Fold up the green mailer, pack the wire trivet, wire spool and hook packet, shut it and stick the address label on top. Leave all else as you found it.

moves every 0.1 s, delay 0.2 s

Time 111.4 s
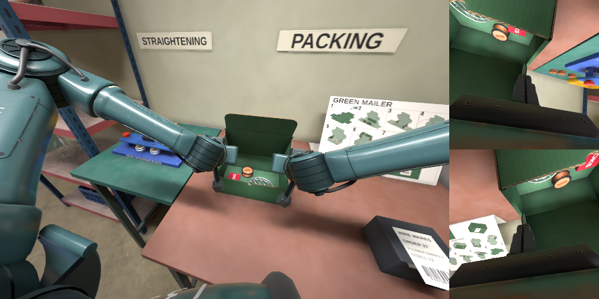C536 R549580342521556580404497527002e593504275 L500580355518557580402504519002e425513320

L499502500502499500500
hold
hold
L499500501500499501540
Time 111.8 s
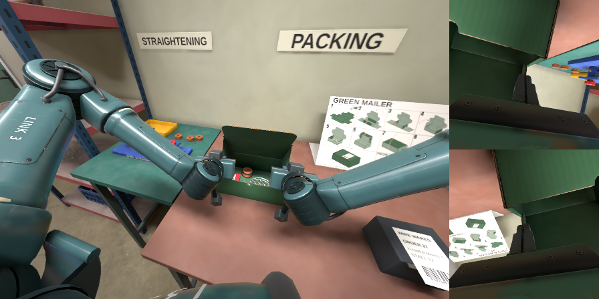C536 R549583340522544587403497526002e591509279 L499583353520545587402504521002e427518323

L499500501500499501540
L499500501500499501540
L501500500500500500540
L501500500500500500540
L500500499500500500540
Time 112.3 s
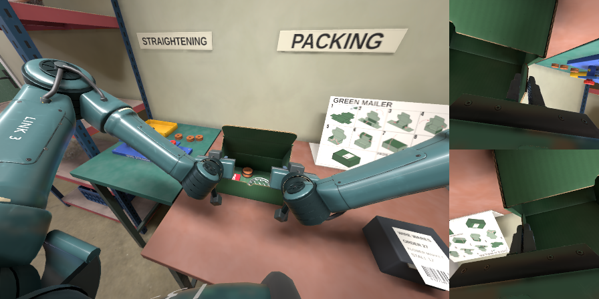C536 R549583340522544587404497526002e591509279 L499583353520545587402503520020e427518323

L500500499500500500536
L500500500
hold
hold
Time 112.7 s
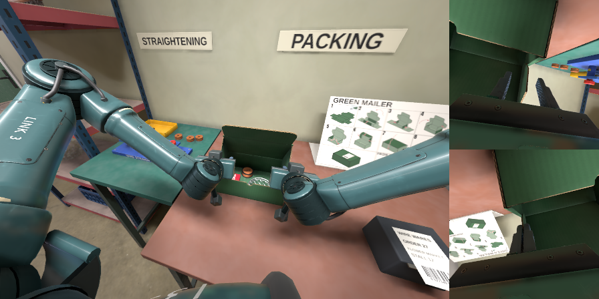C536 R549583340522544587403497526002e591509279 L499583353520545587402503521052e427518323

hold
hold
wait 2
L500499498498500500500
L497497488489500503500
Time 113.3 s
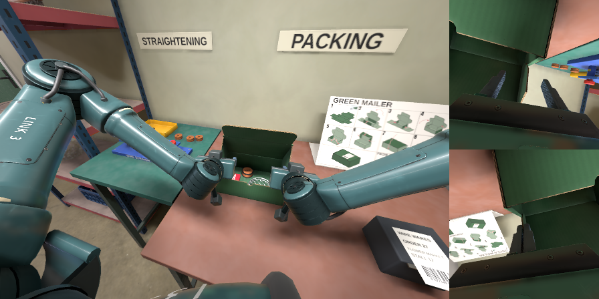C536 R549583340522544587403497526002e591509279 L499583353520545587402503520074e427518323

L495494477479500505500e485478487
L495493476478500504500e486477485
L497495481483500503500
L498498490490500502500
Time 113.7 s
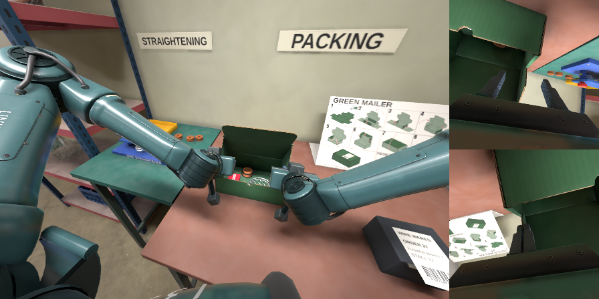C536 R549583340522544587404497526002e591509279 L498581347518562576402503520074e424514320

hold
hold
L491497504498507503500
L481495507495515506500e458508483
